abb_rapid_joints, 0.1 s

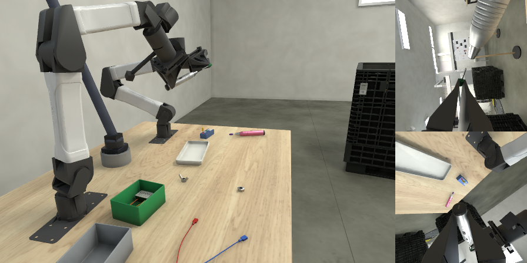R joints 68 4 77 57 85 23, 182 87 1081, 17 66 -73, -76 56 33, 21. L joints -8 -65 145 8 59 72, 285 207 1133, 92 -39 3, 16 30 -94, 6. Camera 502 -761 1194, -25 92 -30, 97 25 -3
T_ROB_R: MoveAbsJ [67.8,3.9,77.1,56.5,84.6,23.1], vmax, fine, tool0;
T_ROB_R: g_MoveTo 20.8;
T_ROB_L: MoveAbsJ [-7.7,-65.2,144.8,8.2,59.4,71.6], vmax, fine, tool0;
T_ROB_L: g_MoveTo 6.5;

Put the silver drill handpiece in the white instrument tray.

T_ROB_R: g_MoveTo 10.8;
T_ROB_L: MoveAbsJ [-4.4,-67.5,145.1,10.8,62.7,70.5], vmax, fine, tool0;
T_ROB_L: g_MoveTo 0.0;
